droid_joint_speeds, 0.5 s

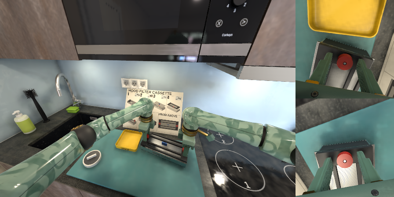R joints 91 19 -96 80 118 -100 8, 516 -84 76, -1 -2 -100, -100 9 0, 46. L joints 72 19 -63 73 108 -125 -5, 554 132 76, 0 -1 -100, 100 -9 0, 46. Torso joints 380. Base. Camera 141 22 538, 87 22 -45, 24 -97 0

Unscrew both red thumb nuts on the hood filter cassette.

[0.00, 0.00, 0.00, 0.00, 0.00, 0.00, 0.00, 0.82, 0.00, 0.00, 0.00, -0.01, 0.00, 0.00, -0.01, 0.82, 0.000, 0.000, 0.000, 0.000]
